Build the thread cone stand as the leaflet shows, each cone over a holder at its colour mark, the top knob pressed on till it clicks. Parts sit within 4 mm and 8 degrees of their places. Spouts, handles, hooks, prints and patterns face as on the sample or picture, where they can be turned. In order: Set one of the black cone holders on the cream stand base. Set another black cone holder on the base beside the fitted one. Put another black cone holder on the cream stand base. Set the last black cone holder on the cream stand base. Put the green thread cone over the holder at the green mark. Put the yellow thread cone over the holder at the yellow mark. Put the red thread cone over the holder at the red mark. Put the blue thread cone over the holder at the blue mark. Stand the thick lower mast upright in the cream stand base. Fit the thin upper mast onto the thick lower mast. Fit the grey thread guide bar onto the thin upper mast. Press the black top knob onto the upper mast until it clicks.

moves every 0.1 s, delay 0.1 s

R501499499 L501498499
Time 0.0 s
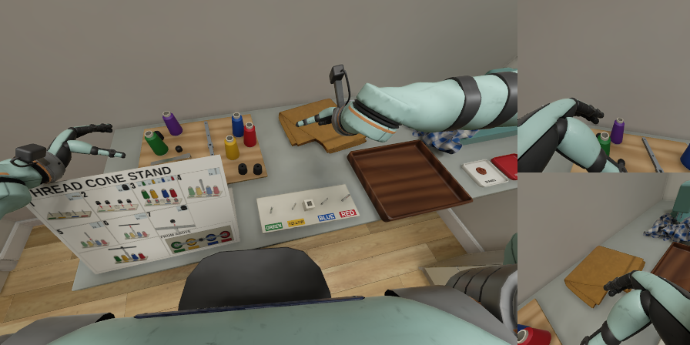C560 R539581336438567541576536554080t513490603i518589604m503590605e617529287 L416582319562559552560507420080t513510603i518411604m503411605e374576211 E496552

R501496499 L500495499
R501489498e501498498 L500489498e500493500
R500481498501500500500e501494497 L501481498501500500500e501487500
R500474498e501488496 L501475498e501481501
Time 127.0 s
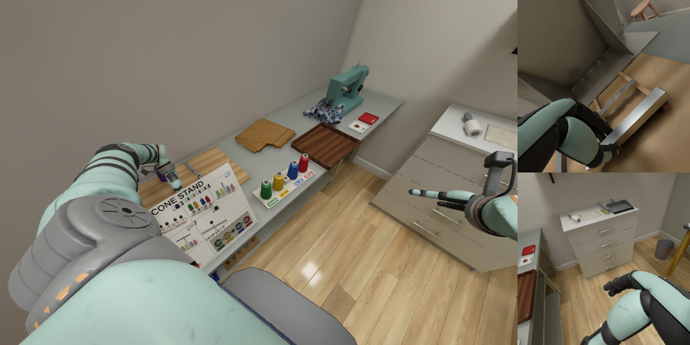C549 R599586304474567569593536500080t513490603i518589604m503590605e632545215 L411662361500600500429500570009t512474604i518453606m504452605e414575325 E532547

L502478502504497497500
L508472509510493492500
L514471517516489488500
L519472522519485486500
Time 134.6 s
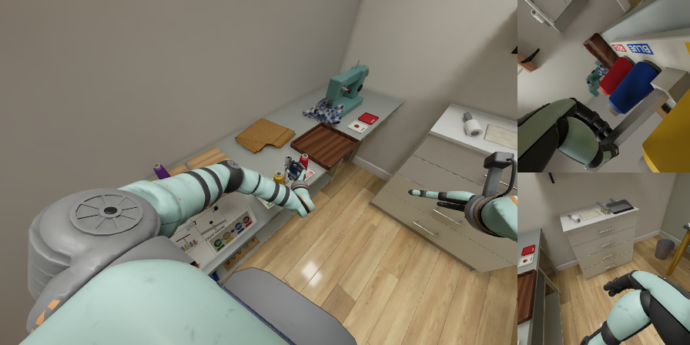C549 R599586304474567569593536500080t513490603i518589604m503590605e632545215 L533637378443501582418502443009t511473604i518452606m503451606e478592326 E532547

L499502500
L498502499
L498501499
hold
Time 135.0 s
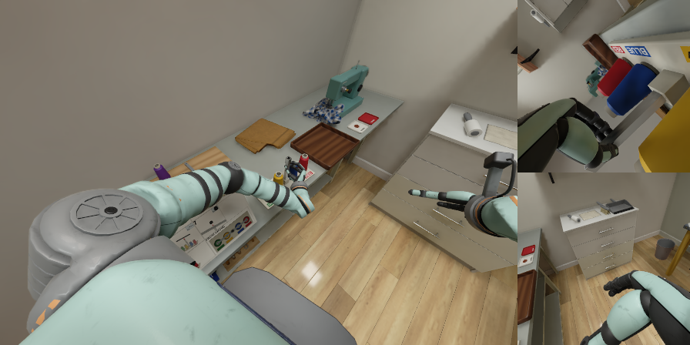C549 R599587304474567569593536500080t513490603i518589604m503590605e632545215 L533638378443501582418502443009t511473604i518452606m503451606e479593326 E532547

hold
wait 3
L499504499t503489497i500510496m500505497
L499509499500501500500t504477491i499518492m501509495
L499511499t506468484i498524487m501513493
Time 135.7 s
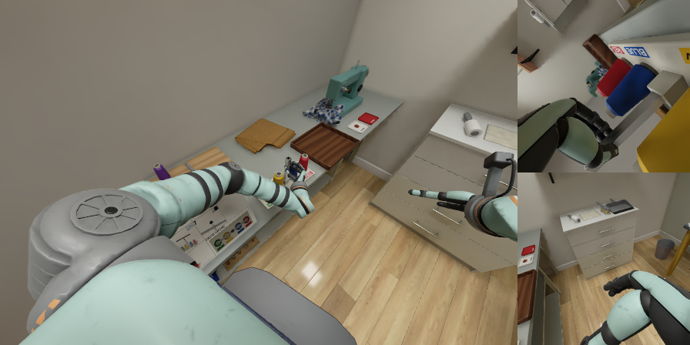C549 R599587304474567569593536500080t513490603i518589604m503590605e632545215 L533639378443501582418502443009t512473604i518452606m503451606e480594325 E532547

L498512500t505467484i498523488m501512494
L498511500500501499500
L499510499
L498506499
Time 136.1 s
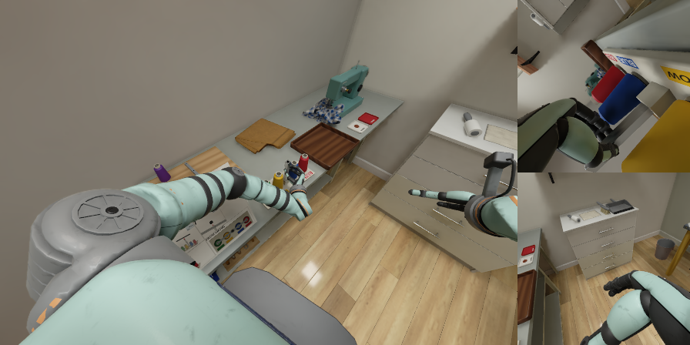C549 R599586305474567569593536500080t513490603i518589604m503590605e632545216 L533644378444500583417504444008t510473604i518453606m504452605e481596323 E532547

hold
hold
hold
L499503499t504482494i499512495m500506497
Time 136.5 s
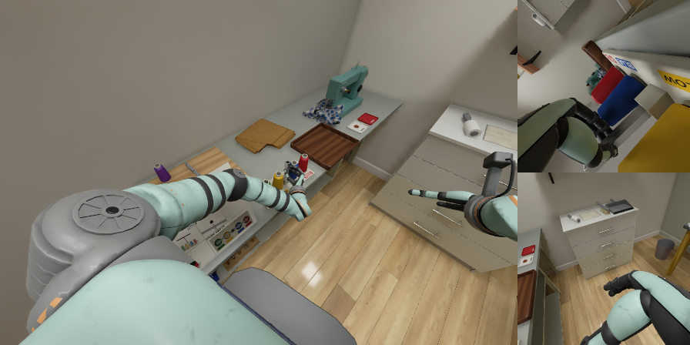C549 R599587305474567569593536500080t513490603i518589604m503590605e632545216 L533644379444500583417504444008t510473604i518453606m504452605e482596323 E532547

L499502499t501500500i500499500m500501500
L498500499t500501500m500499500
L498498499t501501500i500498500m500498500
L499496500t501501500i500498500m500498500
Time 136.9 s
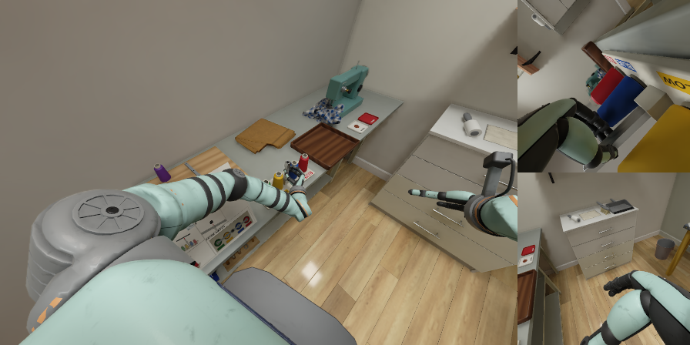C549 R599587305474567569593536500080t513490603i518589604m503590605e632545215 L533645378444501583417503444012t509475604i518451606m504450606e481596323 E532547

L500495498t501502500i500498500m500497500
L504492490499500500500t502505500i500494500m500495500e504497502
L510489482497500501500t502504500
L512480478488500503500t502501500
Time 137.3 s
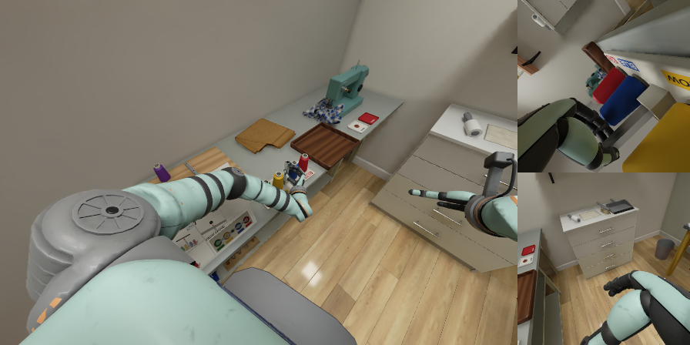C549 R599586304474567569593536500080t513490603i518589604m503590605e632545215 L534642375445502583417502445018t511478604i518447606m504446606e481595323 E532547

L511469478478501505500
L505460481472501506500t501498500e484472524
L497457486471501507500e483471523
L484460494471501506500e475471521
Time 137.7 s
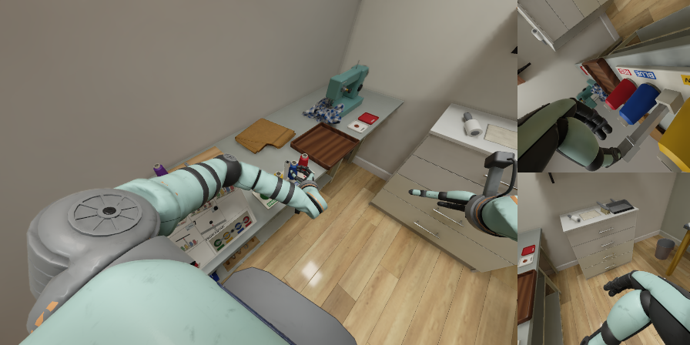C549 R599586304474567569593536500080t513490603i518589604m503590605e631545215 L538630366445526579417477449021t512478604i517444606m504444606e474584333 E532547

L472466502470500505500
L463477509469499505500
L456488514469499504500
L450497516469498503500
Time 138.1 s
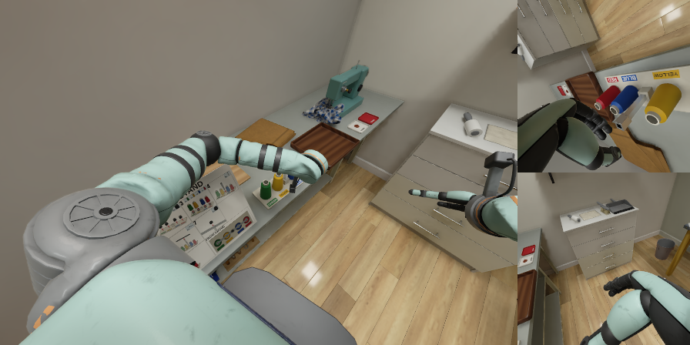C549 R599586304474567569593536500080t513490603i518589604m503590605e632545215 L525619367442553562419451467020t512477604i517444606m504444606e457573340 E532547

L447503515470497502500
L444508514471497500500
L442512512473497498500
L440515509476497496500
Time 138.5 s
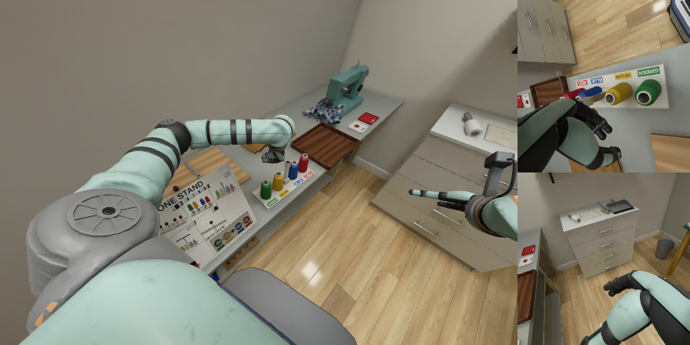C549 R599586304474567569593536500080t513490603i518589604m503590605e632545215 L502622373440573531421440490020t512477604i517444606m504444606e438568338 E532547

L440517505480498495500
L441518500483500493500
L441519497486501492500
L441519493489504490500
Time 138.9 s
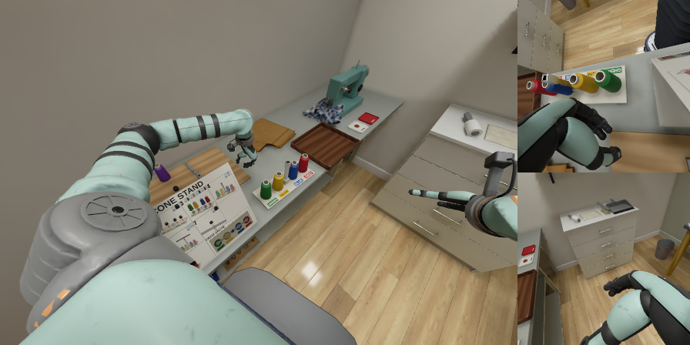C549 R599586304474567569593536500080t513490603i518589604m503590605e632545215 L474632373449586505415448507020t512477604i517444606m504444606e420567331 E532547

L442519489491507489500
L443518485492510488500
L443518482493512488500
L444517478493515488500
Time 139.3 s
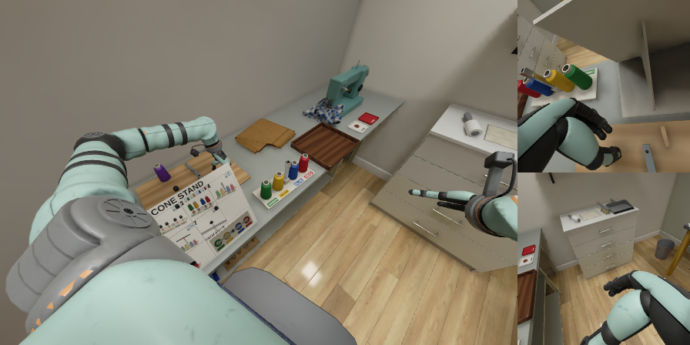C549 R599586304474567569593536500080t513490603i518589604m503590605e632545215 L449641367465594500409467525020t512477604i517444606m504444606e405566320 E532547

L445516475493519488500
L447515472493521488500
L450515469493522489500
L454514467493522491500
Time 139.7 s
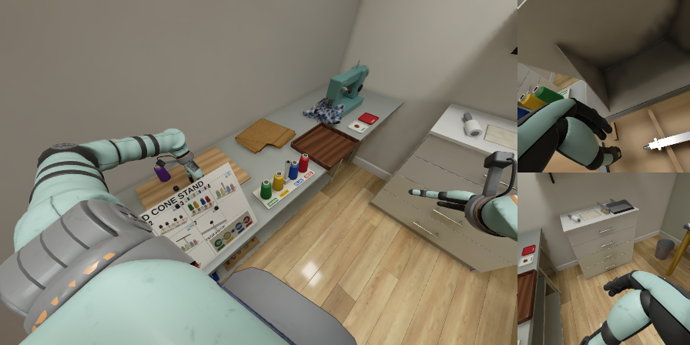C549 R599586305474567569593536500080t513490603i518589604m503590605e632545215 L428648357481598498415485550020t512477604i517444606m504444606e397567312 E532547

L459513467493521492500
L470512474495517494500
L482511482496512497500
L492506490
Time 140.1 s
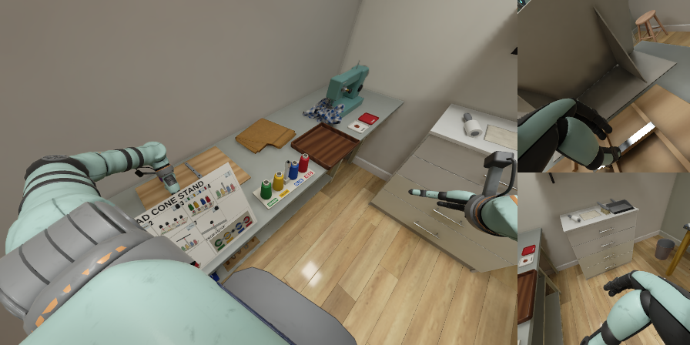C549 R600586305474567569593536500080t513490603i518589604m503590605e632545215 L412655345492599493432500573020t512477604i517444606m504444606e395571308 E532547

L498501496
hold
hold
hold
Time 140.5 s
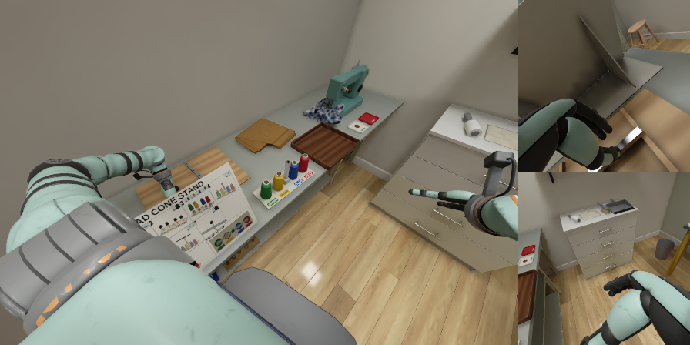C549 R599586305474567569593536500080t513490603i518589604m503590605e632545215 L411655344491599492433500574020t512477604i517444606m504444606e395571308 E532547

hold
L501498499
L502498499
hold
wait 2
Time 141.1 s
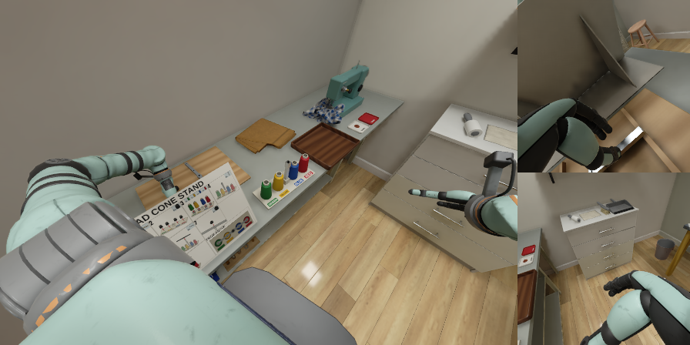C549 R599586305474567569593536500080t513490603i518589604m503590605e632545215 L412655344491599492433500574020t512477604i517444606m504444606e395571308 E532547

Lt500503500i500497499m499496499
hold
Lm500497500
hold
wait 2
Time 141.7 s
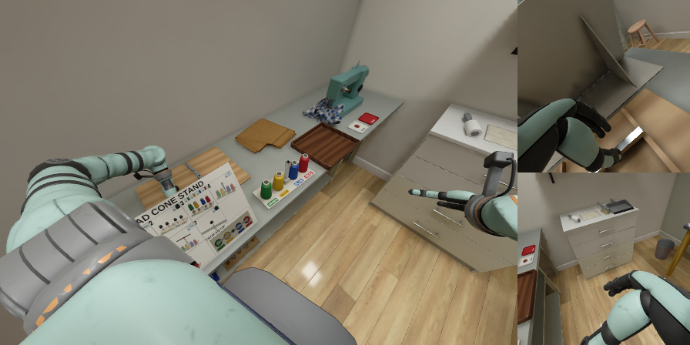C549 R599586305474567569593536500080t513490603i518589604m503590605e632545215 L412655344491599492433500574026t512480604i518441605m504441605e395571308 E532547

L500507499500501500500t500494500i500504500m500505500
L500516498
L501517498m500505500
L500513499t500496500i500504500m500505500
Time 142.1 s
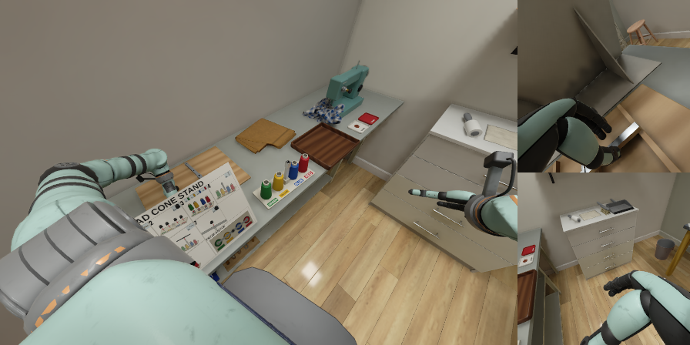C549 R599586305474567569593536500080t513490603i518589604m503590605e632545215 L412662344491599492433500575017t512475604i517445605m504446605e398576308 E532547

L500506499t500496500m500505500
Lt500496500i500504500m500505500
Lt500496500i500504500m500505500
Lt500496500i500504500m500505500
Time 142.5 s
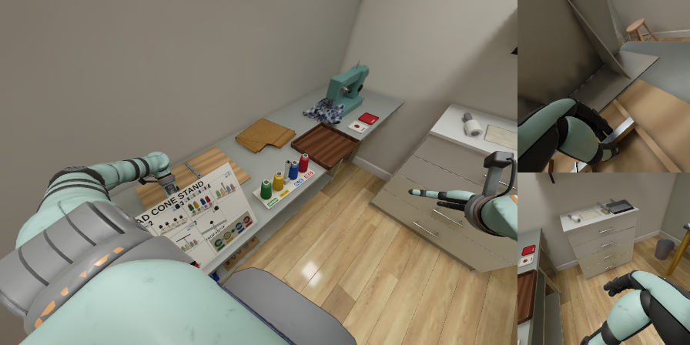C549 R599586305474567569593536500080t513490603i518589604m503590605e632545215 L412663344491599492433500575009t512471605i517449605m504450606e398578309 E532547

Lt501500500i500504501m500501500
Li500504500
Lt500497499i500501500m500502499
Lt500492498i500502499m500504499
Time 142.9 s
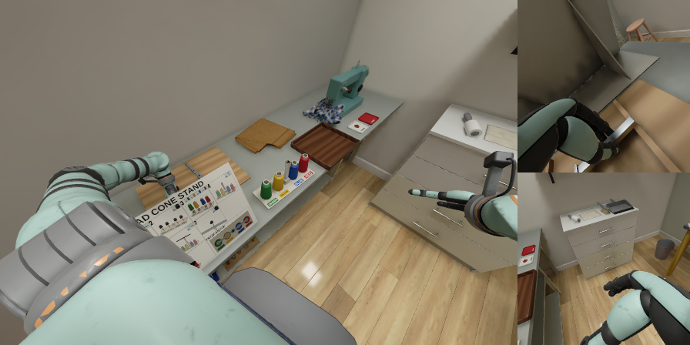C549 R599586305474567569593536500080t513490603i518589604m503590605e632545215 L412663344491599492433500575008t513472605i518452606m504452606e398578309 E532547

Lt500488496i500504498m500505498
Lt501486496i500506497m500505498
L501497499t501488496
L502488500501498502500i499507497
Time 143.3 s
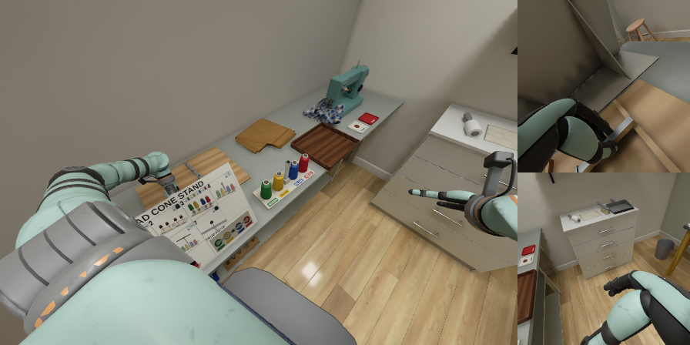C549 R599586305474567569593536500080t513490603i518589604m503590605e632545215 L412663344491599492433500575005t513470604i518451605m504452606e398578309 E532547

L506477504501496504500
L518470513502492508500m500506497
L531468523504487512500
L540471528507484514500
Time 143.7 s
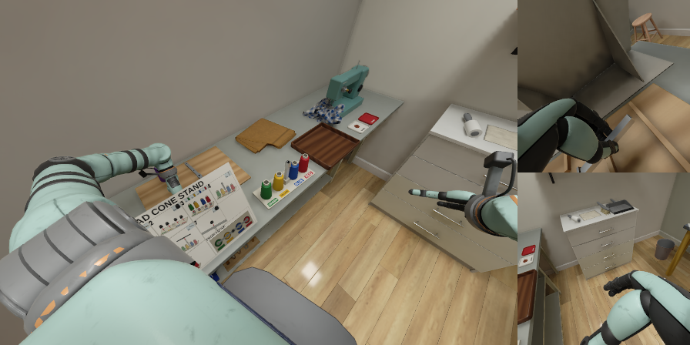C549 R600586305474567569593536500080t513490603i518589604m503590605e632545215 L421650352477597494424486563005t513470604i517451605m503453606e397569311 E532547

L545473530509482515500
L548475530511482515500
L549476529513482514500
L550476526515482513500
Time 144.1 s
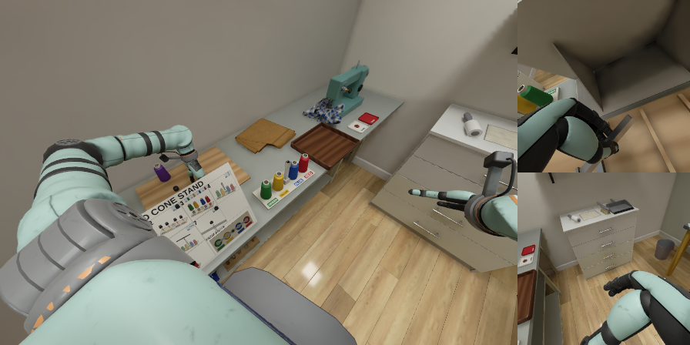C549 R599586305474567569593536500080t513490603i518589604m503590605e632545215 L439641364458591501417462540005t513470604i517451605m503453606e403565319 E532547

L551476524517482513500
L552475521520484512500
L553474518522486510500
L553474516524487508500t500489496
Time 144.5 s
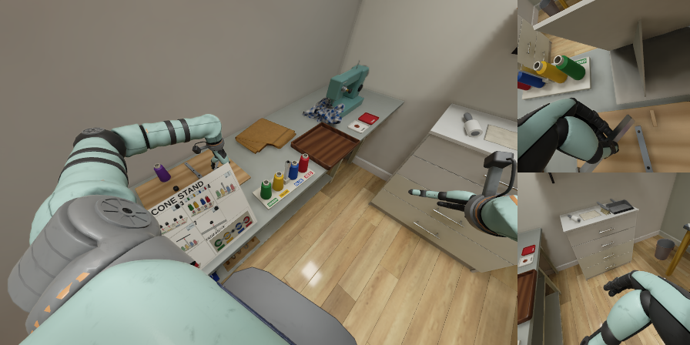C549 R599586304474567569593536500080t513490603i518589604m503590605e632545215 L464629375439578516421438501005t513470604i517451605m503453606e414565328 E532547

L553474513526489507500
L554474509528491506500
L554474505529493505500
L553475501530495503500
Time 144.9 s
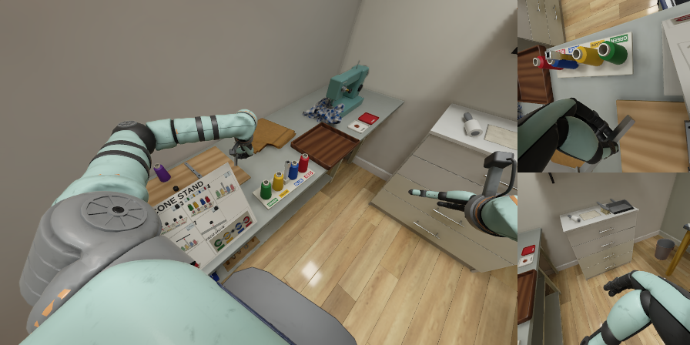C549 R599586304474567569593536500080t513490603i518589604m503590605e632545215 L484619380430563534428438469005t513470604i517451605m503453606e430567336 E532547

L552477498530497501500
L552480495530499500500
L553483493530501499500
L554488491530503497500
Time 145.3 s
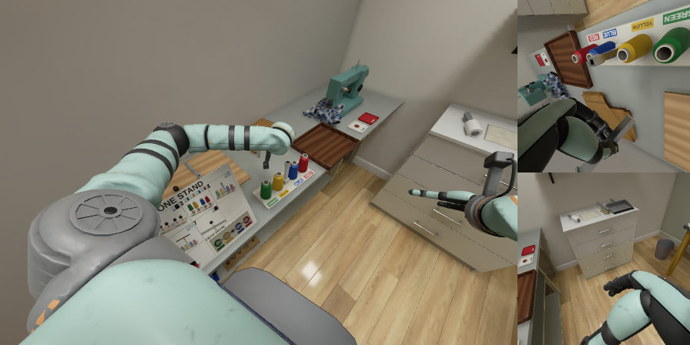C549 R599586304474567569593536500080t513490603i518589604m503590605e632545215 L508610380429542557429459443005t513470604i517451605m503453606e449572339 E532547

L553495489529504496500
L549508490527505496500t499489497i500506498
L542520493524506497500
L526525496517506497500e528512490
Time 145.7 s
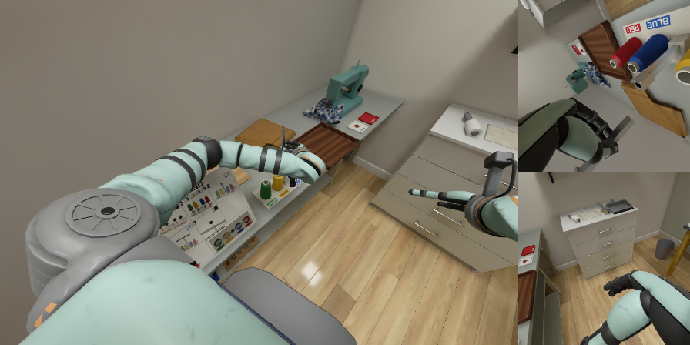C549 R599586304474567569593536500080t513490603i518589604m503590605e631545215 L531613377437517575423491437005t512470605i517451605m503453606e469581335 E532547

L510524498510504498500
L501515500504502499500
hold
L498500500500500500500
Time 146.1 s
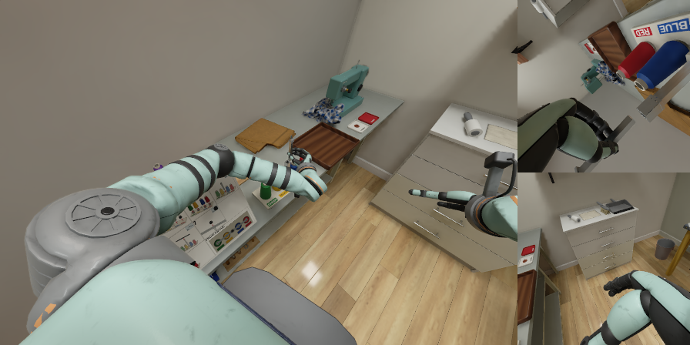C549 R599586304474567569593536500080t513490603i518589604m503590605e632545215 L533618377439513578421496439005t512470605i517451605m503453606e473584333 E532547

hold
hold
hold
hold
L497499499
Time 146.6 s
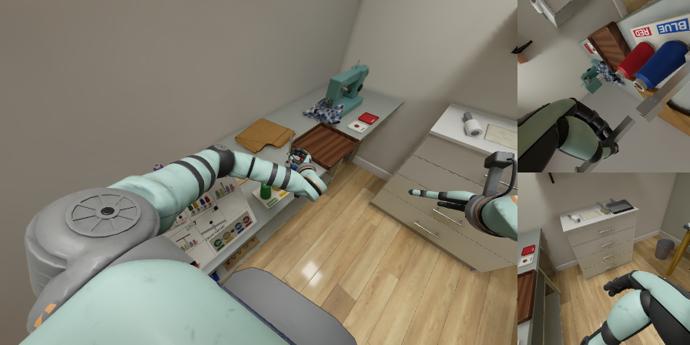C549 R599586304474567569593536500080t513490603i518589604m503590605e631545215 L533619377439513578421496439005t512470605i517451605m503453606e473584333 E532547

L496499499
hold
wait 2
Lt501489496
hold
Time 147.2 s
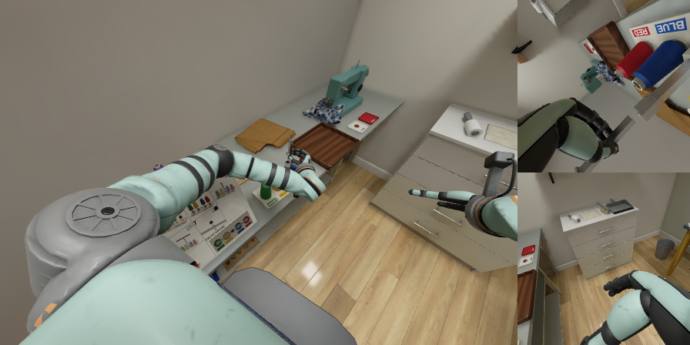C549 R599586304474567569593536500080t513490603i518589604m503590605e632545215 L532619377439513578421496439005t512470605i517451605m503453606e472584333 E532547

Lt502489496
hold
hold
Lt500490497
